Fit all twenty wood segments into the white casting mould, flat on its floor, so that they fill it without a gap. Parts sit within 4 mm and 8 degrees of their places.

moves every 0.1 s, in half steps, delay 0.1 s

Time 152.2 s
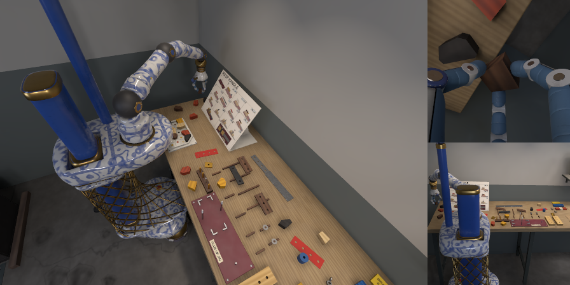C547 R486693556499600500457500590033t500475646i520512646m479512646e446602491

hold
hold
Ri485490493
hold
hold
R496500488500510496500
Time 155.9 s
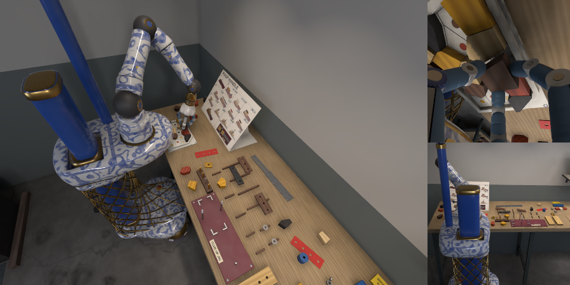C547 R463697465474596487581514444033t500475646i520511646m478512646e431572481

R500514500
R500508500
hold
hold
R500502498t500511496i490492495m512491495
R500504498500500502500t500504499i496497499m504497499
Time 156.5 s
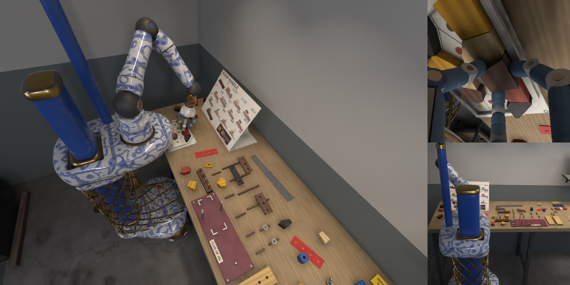C547 R463699465474596487581514444033t500475646i520511646m478512646e432574482

Rt500499500i501500500m499500500
Rt500499500i501501500m499501500
R498500500t500499499i501501499m498501500
R498496500t500499499i502501499m498501500
R500486500t500498500i502502500m497501500
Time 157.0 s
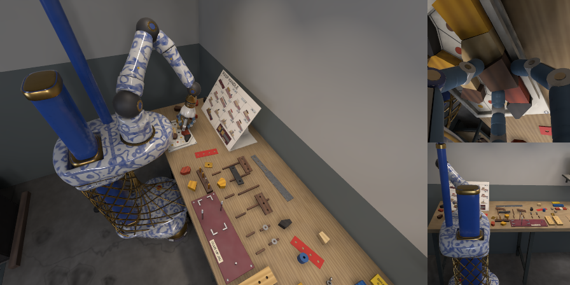C547 R463700465474596487581515444037t500472647i522512646m477513646e433574482

R500478500500500498500i502502500m498501500
R498478498504500490500i503502500m498502500
R496480498510498482500i503502500
R494478498512498478500i502501501
R496474496510498476500
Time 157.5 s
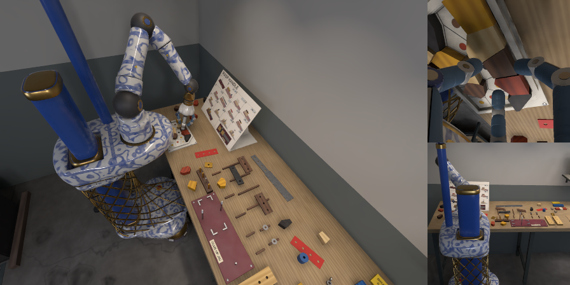C547 R463695465480598491583511445043t500470647i525515646m474515646e429567478

R496478496510498476500
R494484498510500480500e480464464
R496492498506500488500e488480478
Rm500500501e496494492
hold
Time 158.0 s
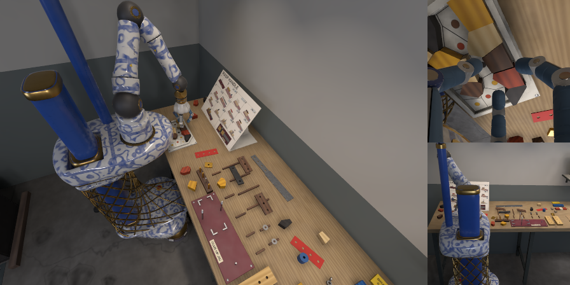C547 R462690465499600499584501446045t500470647i526515647m474515646e423557468

hold
Rt500494500i505503500m495503500
R500502500t500492500i507504500m494504500
R500504500
R500504500i503502500
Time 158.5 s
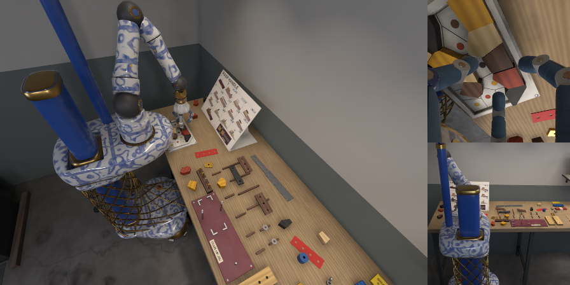C547 R462691465499600499584500446058t500463647i532518647m469518647e423557468

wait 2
R500500500
hold
B499500500
B491497500
B477492500
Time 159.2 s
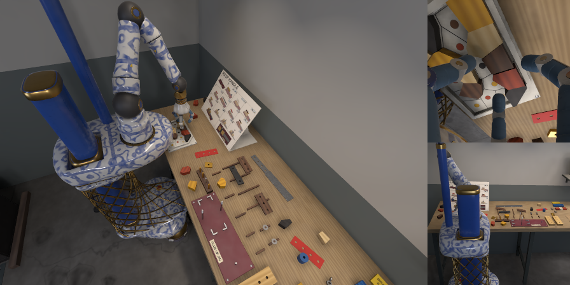C547 R462691464499600499584500446060t500462647i533519647m468519647e422558468

B463487500
R498498496502500498500 B456485501
B458486501
B468489500
B483494500
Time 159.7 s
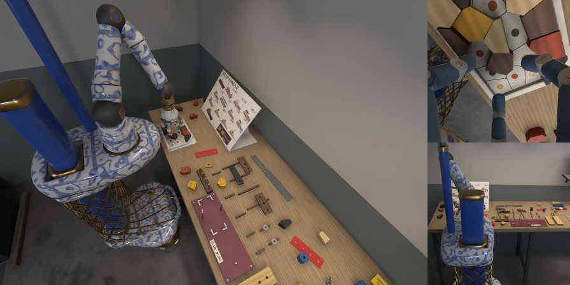C547 R447691450500600500584500447060t500462647i533519647m468519647e409557455

hold
hold
hold
hold
hold
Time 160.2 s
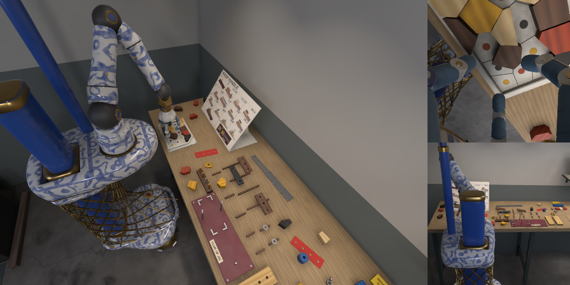C547 R445691448500600500584500446060t500462647i533519647m468519647e406557452

hold
R506500504500490500500
R514500512500478500500
R524500524496462492500
R532500534494444484500
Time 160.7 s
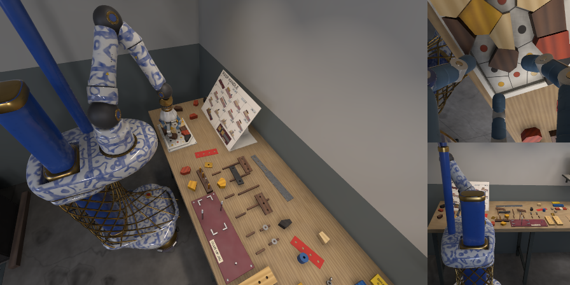C547 R447691450500600499590500456060t500462647i533519647m468519647e407558452

R538500540496432482500
R544500542498426480500
R544500540500426480500
R540502536502430480500
R530502526504446482500
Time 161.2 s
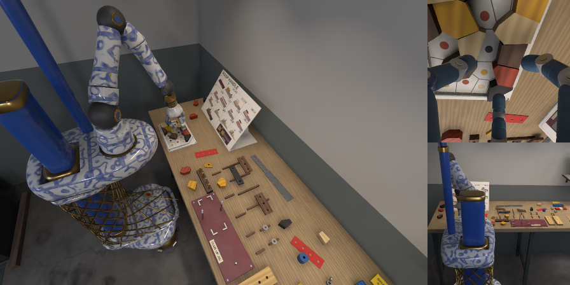C547 R460692462519598504595481526060t500462647i533519647m468519647e414557449

R522502516506464484500
R512500510506478488500
R506498508
hold
hold
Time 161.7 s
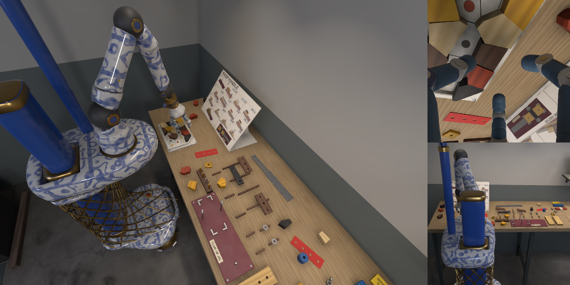C547 R463693465526596512586472542060t500462647i533519647m468519647e430555439

hold
hold
R502520500
R502538500502500498500
R502534502
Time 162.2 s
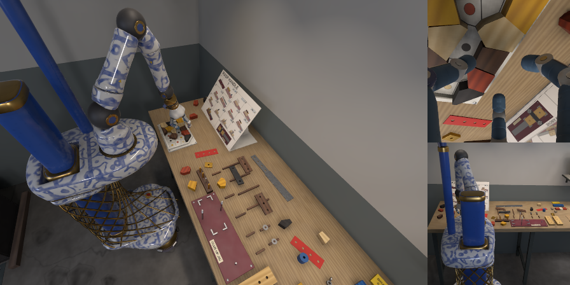C547 R463695465526596512586472541060t500462647i533519647m468519647e433556439

R500520502
R502510502
R504504502
R506500502
R504498504
